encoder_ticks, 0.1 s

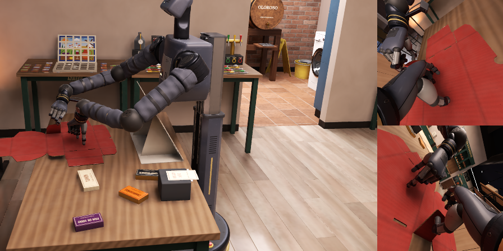R joints 43 44 -53 70 125 -52 -107, 601 -196 60, 40 37 -84, -2 92 40, 29, tips 16 16 107, 16 78 108, 6 44 75, -10 40 66, -21 39 60. L joints 53 10 -76 78 63 -52 -16, 499 -109 16, 0 0 -100, -24 97 0, 47, tips 14 -4 124, 15 -89 124, 6 -44 74, -10 -40 66, -21 -39 59. Torso joints 683. Base. Camera 678 1772 790, -34 -87 -35, -94 34 5
2538,2552,1442,2848,3473,1461,830,29,16,16,107,16,78,108,6,44,75,-10,40,66,-21,39,60,2654,2164,1189,2932,2762,1452,1866,47,14,-4,124,15,-89,124,6,-44,74,-10,-40,66,-21,-39,59,683,0,0,2048

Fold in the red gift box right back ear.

2542,2532,1410,2855,3420,1512,871,29,16,16,107,15,78,108,6,44,75,-10,40,66,-21,40,60,2642,2163,1185,2914,2769,1465,1843,46,11,-6,124,16,-90,125,6,-44,74,-10,-40,66,-21,-39,59,682,0,0,2048
